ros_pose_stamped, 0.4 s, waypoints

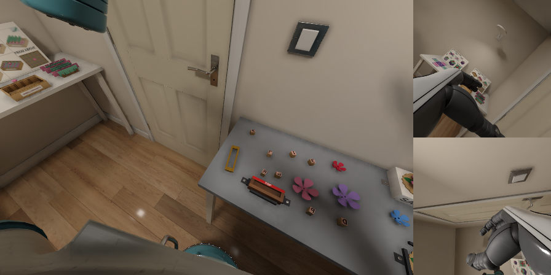R 458 -232 563, -11 67 74, 84 45 -29, 28, tips 15 17 124, 15 76 125, 6 43 74. L 451 368 542, 93 35 -10, 35 -94 0, 96, tips 15 12 123, 21 -106 124, 4 -106 125. Base. Camera 141 20 561, 62 17 -77, 26 -96 0
right_pose: {position: {x: 0.4576, y: -0.2316, z: 0.5630}, orientation: {x: -0.289, y: -0.219, z: -0.435, w: 0.824}}
right_gripper: {position: 0.0275}
right_thumb: {thumb_x: 0.0153, thumb_y: 0.0170, thumb_z: 0.1244}
right_index: {index_x: 0.0154, index_y: 0.0759, index_z: 0.1252}
right_middle: {middle_x: 0.0061, middle_y: 0.0432, middle_z: 0.0742}
left_pose: {position: {x: 0.4508, y: 0.3676, z: 0.5417}, orientation: {x: -0.730, y: -0.132, z: -0.660, w: 0.119}}
left_gripper: {position: 0.0960}
left_thumb: {thumb_x: 0.0151, thumb_y: 0.0119, thumb_z: 0.1231}
left_index: {index_x: 0.0212, index_y: -0.1056, index_z: 0.1243}
left_middle: {middle_x: 0.0041, middle_y: -0.1062, middle_z: 0.1253}
base: {forward: 0.0000, left: 0.0000, turn_left: 0.000}

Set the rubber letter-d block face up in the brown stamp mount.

right_pose: {position: {x: 0.4738, y: -0.2990, z: 0.5788}, orientation: {x: -0.138, y: -0.039, z: -0.402, w: 0.904}}
right_gripper: {position: 0.0248}
right_thumb: {thumb_x: 0.0151, thumb_y: 0.0193, thumb_z: 0.1244}
right_index: {index_x: 0.0154, index_y: 0.0735, index_z: 0.1252}
right_middle: {middle_x: 0.0061, middle_y: 0.0437, middle_z: 0.0745}
left_pose: {position: {x: 0.4505, y: 0.3675, z: 0.5418}, orientation: {x: -0.730, y: -0.132, z: -0.660, w: 0.119}}
base: {forward: -0.0003, left: -0.0002, turn_left: 0.000}
